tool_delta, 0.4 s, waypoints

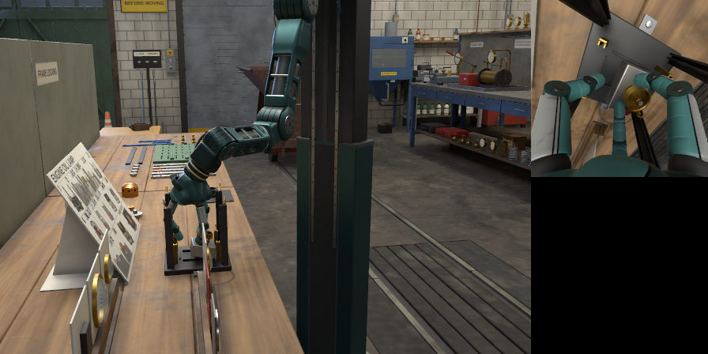R -185 443 1248, -2 100 10, 100 1 9, 45, tips 0 -32 152, 28 16 152, -24 14 150. Base. Camera 517, 0 23 97, 100 1 0

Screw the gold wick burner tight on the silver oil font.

R505507506499501498501t500503500i498499500m497502503 B500500500
